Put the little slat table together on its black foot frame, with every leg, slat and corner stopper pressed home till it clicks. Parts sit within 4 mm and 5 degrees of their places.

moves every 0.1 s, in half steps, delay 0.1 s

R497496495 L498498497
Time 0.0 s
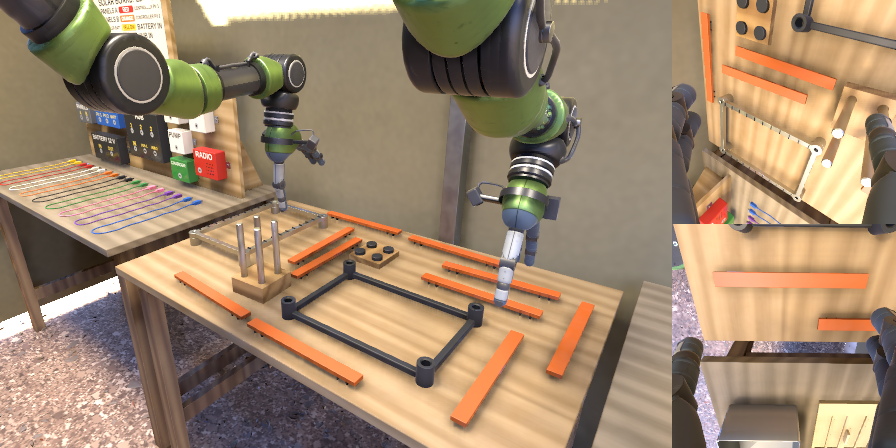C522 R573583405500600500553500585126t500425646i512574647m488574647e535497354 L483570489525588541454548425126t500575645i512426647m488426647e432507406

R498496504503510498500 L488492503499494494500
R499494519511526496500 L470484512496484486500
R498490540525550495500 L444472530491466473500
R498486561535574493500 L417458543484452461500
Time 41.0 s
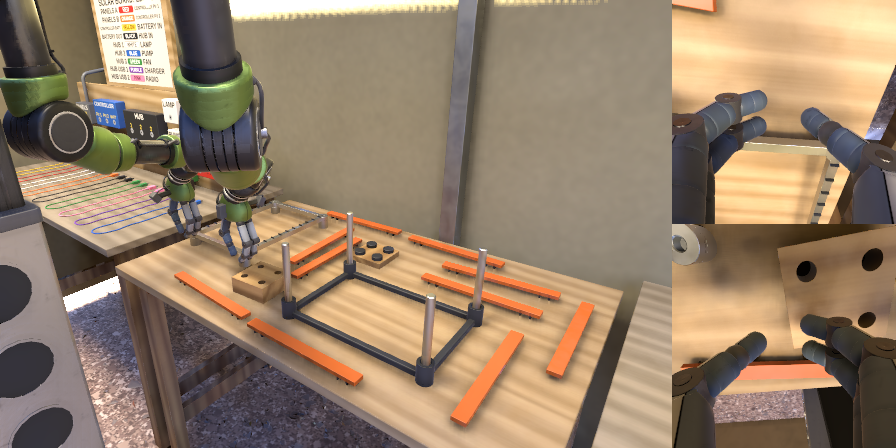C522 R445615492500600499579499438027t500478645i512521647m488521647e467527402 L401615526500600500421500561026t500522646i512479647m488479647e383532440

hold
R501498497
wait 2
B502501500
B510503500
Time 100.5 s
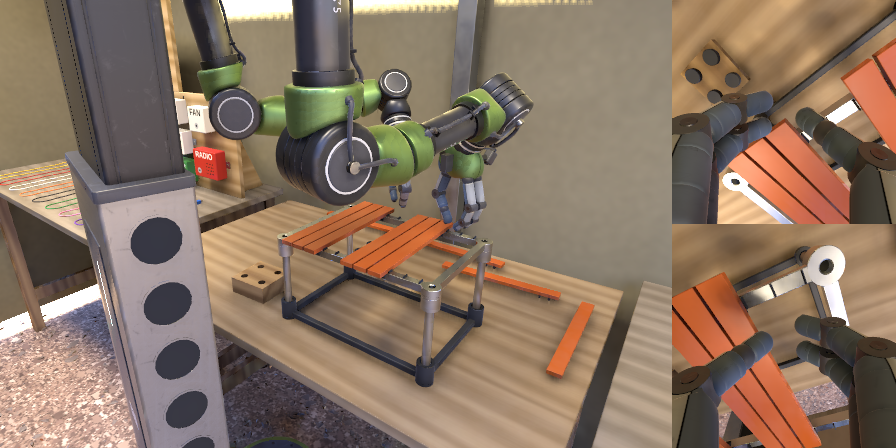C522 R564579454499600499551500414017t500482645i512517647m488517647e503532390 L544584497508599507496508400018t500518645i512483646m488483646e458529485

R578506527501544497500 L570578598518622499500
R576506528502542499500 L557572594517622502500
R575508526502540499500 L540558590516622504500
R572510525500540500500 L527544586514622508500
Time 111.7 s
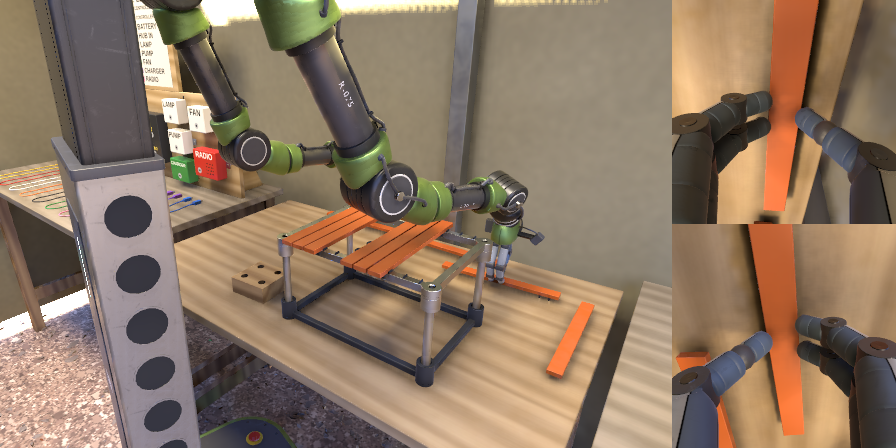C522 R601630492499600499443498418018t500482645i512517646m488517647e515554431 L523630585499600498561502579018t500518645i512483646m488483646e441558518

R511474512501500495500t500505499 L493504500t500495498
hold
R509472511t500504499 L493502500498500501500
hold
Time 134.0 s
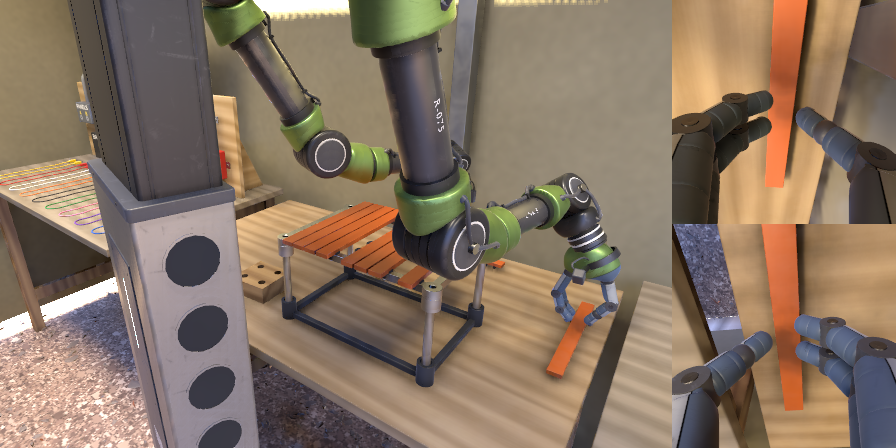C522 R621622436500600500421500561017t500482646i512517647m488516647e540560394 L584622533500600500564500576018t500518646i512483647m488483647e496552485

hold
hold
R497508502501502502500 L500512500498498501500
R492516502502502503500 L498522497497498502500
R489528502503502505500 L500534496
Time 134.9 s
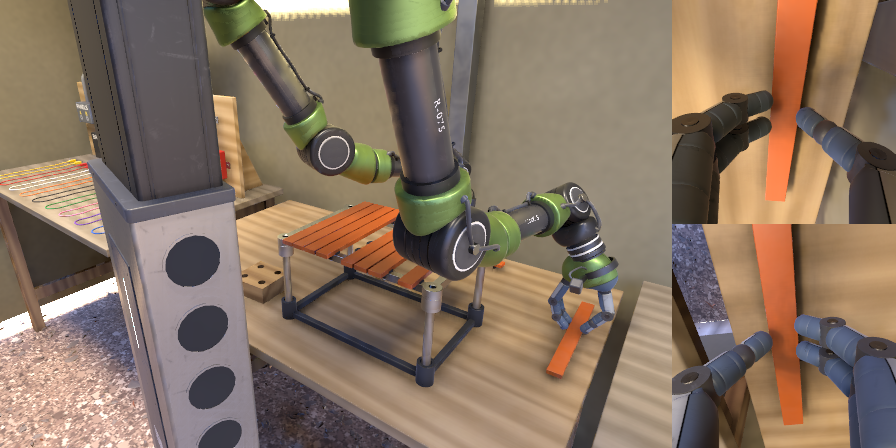C522 R620628436498600501421497562017t500482646i512517647m488516647e540560394 L584628532498600498564502577018t500518646i512483647m488483647e498551486

R499524503 L499526503
hold
hold
hold
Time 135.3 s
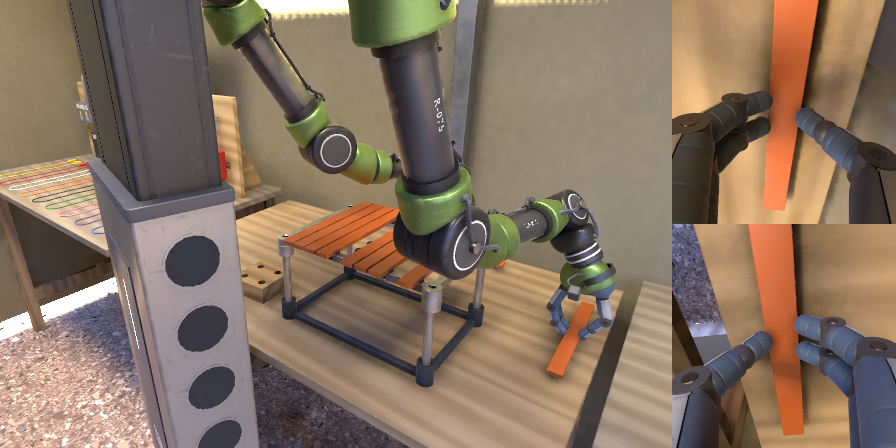C522 R620630436498600502421498562017t500482645i512517647m488516647e540560394 L584630532499600498564502577018t500518646i512483647m488483647e499550487

Rm500501500
L498512501498500501500t500500499i500501499m500501499
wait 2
R501506502501500502500t500504499i500497499m500497499 L498508501t500497499i500503499m500503499
Rt500505498i500496499m500496499 Lt500495499i500504499m500504499
R499504503 L499506503498500501500
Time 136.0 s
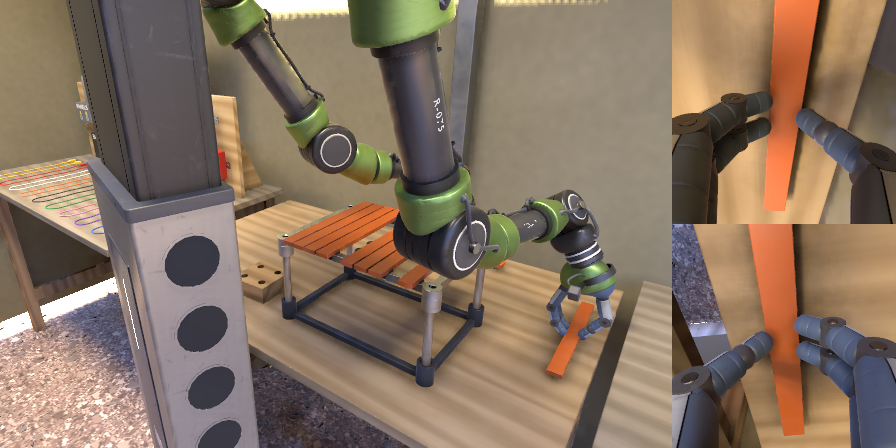C522 R620630435498600502421497562016t500483645i512517646m488517646e541560394 L584630532499600498564502577017t500518645i512483646m488483646e499550487

R499502503i500496499 L499504503
hold
hold
Rt500503499i500496499m500497499 L498504501
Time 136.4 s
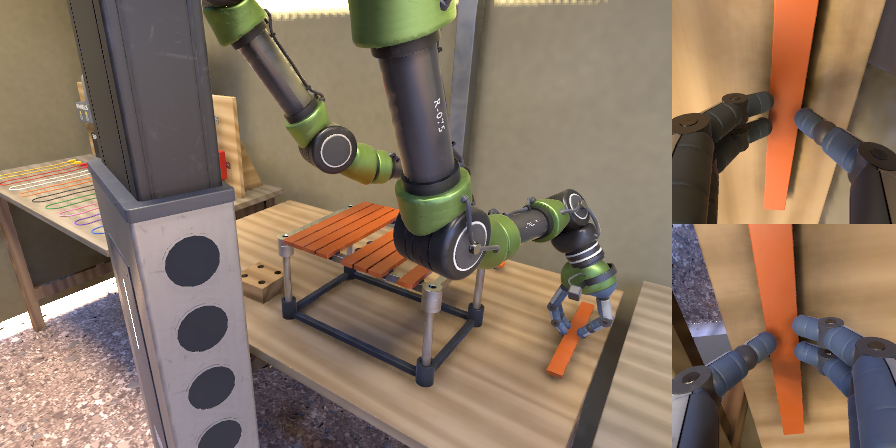C522 R620629436498600502421497562011t500486644i512514646m488514646e540560394 L584630532499600498564503577015t500516644i512484646m488484646e499550487

Rt500504499m500496499
Rt500505499i500496499 Lt500496499i500503499m500503499
Ri500495499m500496499 Lt500495498i500504499m500503499
Rt500506498i500495498 Lt500495498m500504499
Rt500507497i500494498m500495498 Lt500495498i500504499m500504499
R499504503t500508497m500494498 Lt500495498i500505499m500505499
R499502503i500493497m500493497 Lt500494498
R499500503t500509496i500492497 L499502503t500493497i500506498m500506498
R499490503t500510496m500492497 L499492503t500492497
R501476502t500511495i500491496 L499478503500496500500t500491497i500507498m500507498
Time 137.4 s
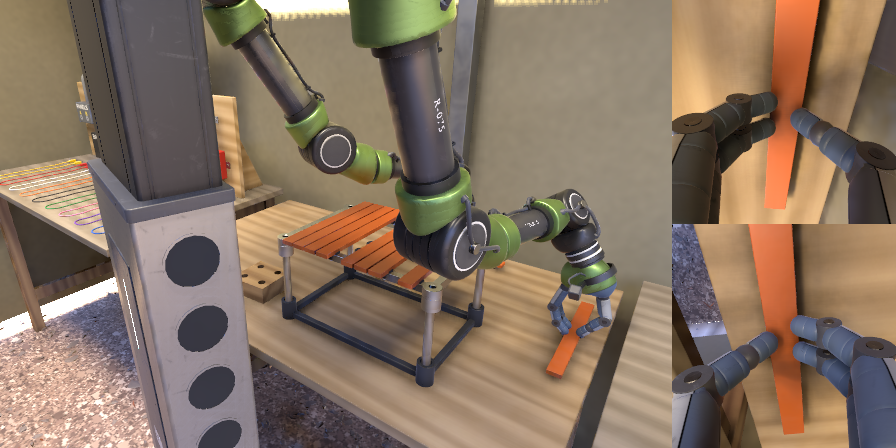C522 R620629436498600502421497562010t500487644i512514646m488514646e540560394 L584630532498600498564503577010t500514644i512487646m488487646e498550486

R500458504500506500500t500512495i500490496m500491496 L502460496501478497500t500490496i500508497m500508497
R496444505501512497500m500490496 L501450486501456495500t500490496
R495442507501520497500 L504450470502428487500t500489495i500509496m500509496
R493446511501526495500m500491496 L505456460502406483500
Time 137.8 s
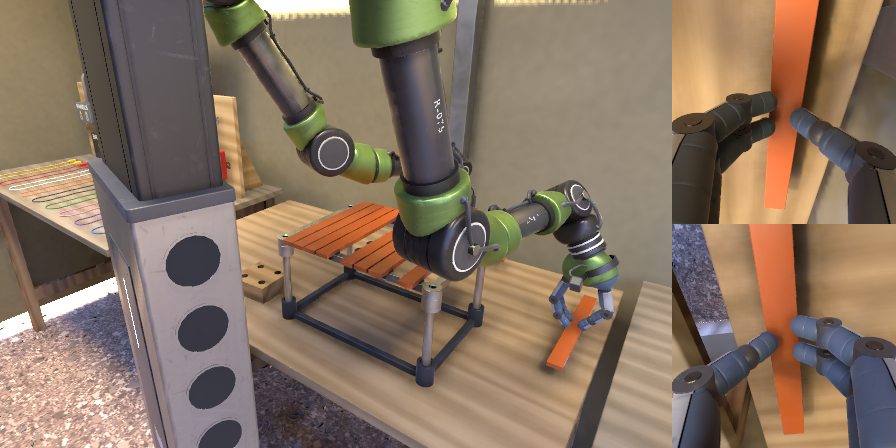C522 R620623436499600503423497564010t500487644i512514646m488514646e539560394 L584624531500600498554502584010t500513644i512486646m488486646e496552484

R493454511503532494500 L505462456500392479500
R493458511503534494500t500511495 L505468453498386476500
R493462511505534493500i500491496 L504468454496386472500
R493466511505534493500 L504470454492386470500
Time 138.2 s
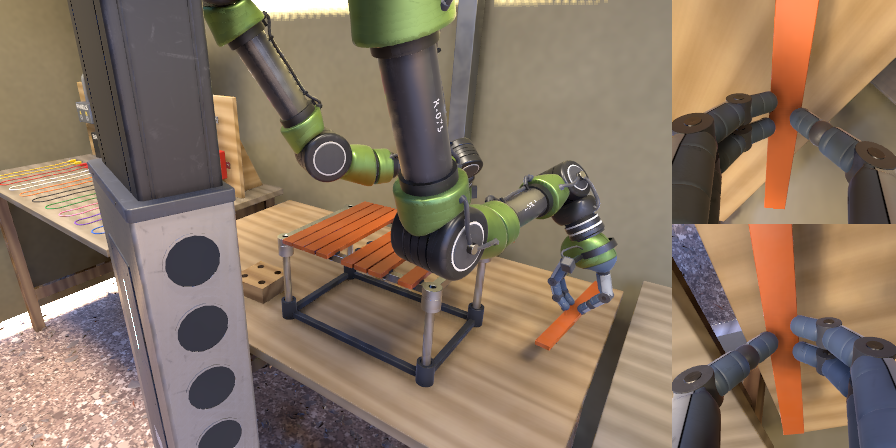C522 R619615437503600504435498576010t500487644i512514646m488514646e539560394 L585617523512599501500499600010t500513644i512486646m488486646e497553479

R493470511507534492500 L502468455487388466500t500490496
R493472508508534491500 L501468453484390463500
R493474508510534490500 L499466454479392459500
R492478507512534489500 L498464453475394457500
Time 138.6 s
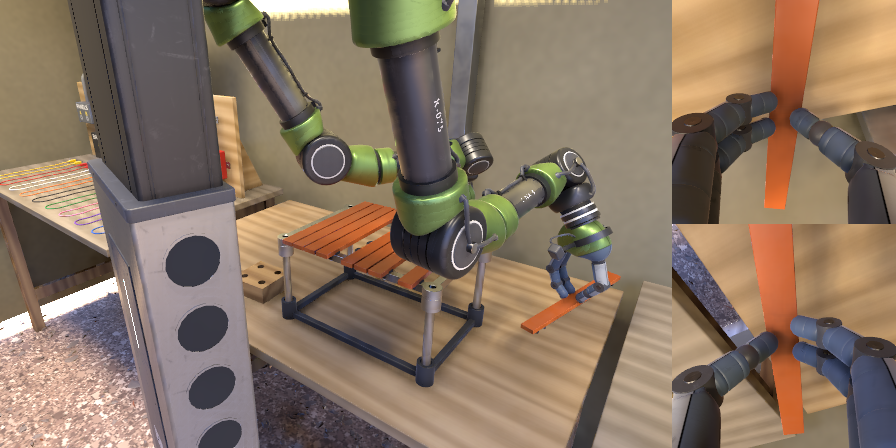C522 R618610438509599507450498587010t500487644i512514646m488514646e539560395 L586612516529595508444511582010t500514644i512486646m488486646e496554477

R494480506513536490500 L495462452471396454500
R494484506515536489500 L494458450468398452500
R496486505517538490500 L492452449462400450500
R495488503519538489500 L491446448457404449500
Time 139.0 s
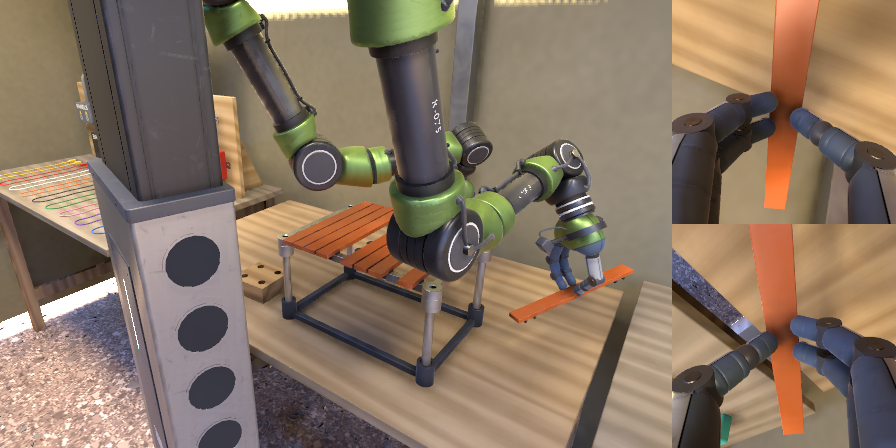C522 R617606439517598512467494594010t500487644i512514646m488514646e537561393 L586605508546587516415538537010t500514644i512486646m488486646e490557474

R496492500522540490500 L485438446452406449500
R495494499524542489500 L483430443448406449500
R494496497526546490500 L478418441444408454500
R494496497531548489500 L474406439440408456500
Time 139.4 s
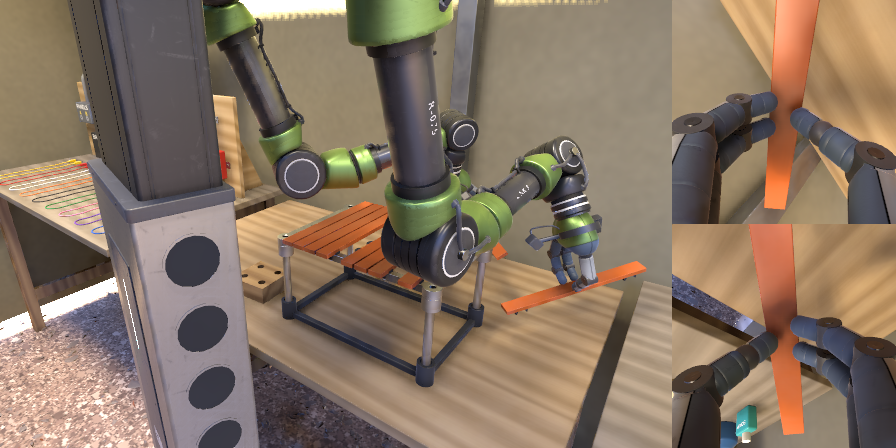C522 R616605439526595519488484598010t500487644i512514646m488514646e535562391 L584594499559577523425563481010t500514644i512486646m488487646e481560472

R488498495533550490500 L469394435437408462500
R484498496536552491500 L462386430434408469500
R475494493540554493500 L454380425432406479500
R468490493543558494500 L447380420431406489500
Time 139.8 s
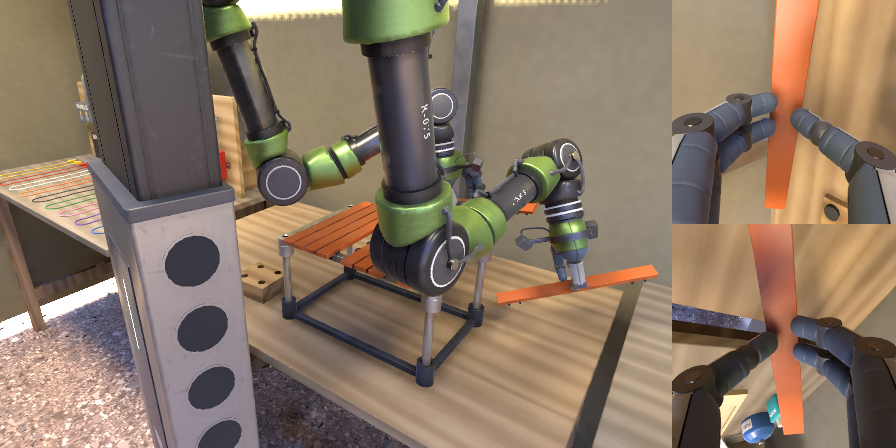C522 R614604438538589527513466593010t500487644i512514646m488514646e530563386 L579578489561574529461560431010t500514644i512487646m488487646e474562470

R457488493545560497500 L440394412431406500500
R448486493545560502500 L433416403430406510500
R439484491543560507500 L428452394430406519500
R436486489544560512500 L424488387433406524500
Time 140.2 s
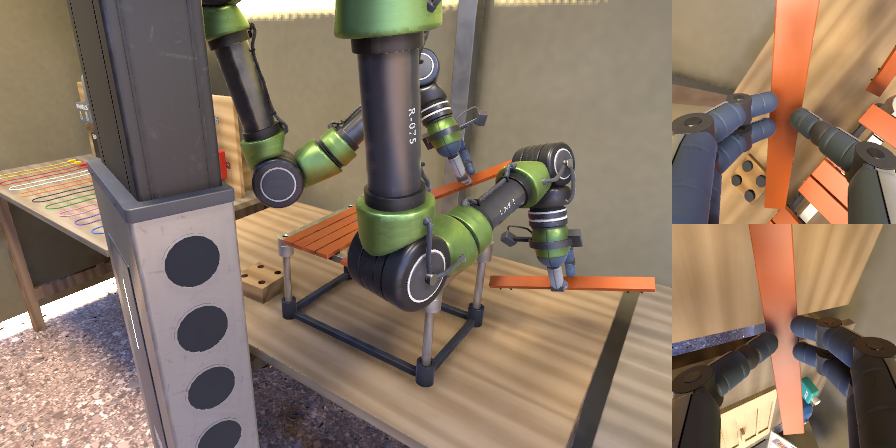C522 R608601437549580534539445574010t500487644i512514646m488514646e521564379 L569562475546584529505530405010t500514644i512487646m488487646e474562468

R438492485540562518500 L422526381436406530500
R442500480539560524500 L425552377440406532500
R452508477534558527500 L430570379447412533500
R463512475529552527500 L438576388456420532500
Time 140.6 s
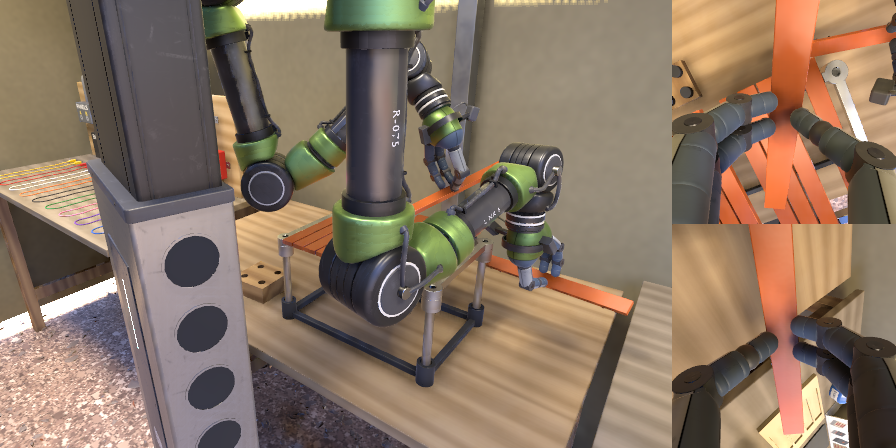C522 R598600434553578534565437543010t500487644i512514646m488514646e513564372 L556565455520597515550503414010t500514644i512486646m488487646e467563465

R472512479521540525500 L452568408468436528500
R481510483515530519500 L466552432478454522500
R491506492509518511500 L480532461486472512500
L490518483
